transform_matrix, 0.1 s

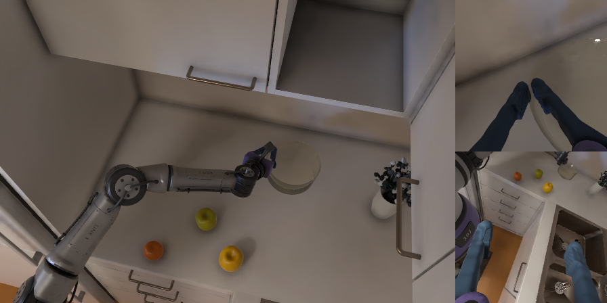R 380 -77 359, -4 81 -59, 98 14 12, 100. L 493 867 82, 24 87 -43, 97 -26 2, 4. Camera 532 137 1136, -13 54 -83, 97 24 0
right matrix: -0.180 0.983 -0.037 0.380 0.575 0.136 0.807 -0.077 0.798 0.124 -0.590 0.359; gripper: 0.100
left matrix: 0.096 0.965 0.242 0.493 0.418 -0.260 0.870 0.867 0.903 0.018 -0.429 0.082; gripper: 0.004

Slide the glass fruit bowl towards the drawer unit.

right matrix: -0.180 0.983 -0.036 0.380 0.575 0.135 0.807 -0.077 0.798 0.124 -0.590 0.359
left matrix: 0.111 0.965 0.238 0.479 0.423 -0.263 0.867 0.826 0.899 0.004 -0.437 0.081; gripper: 0.000
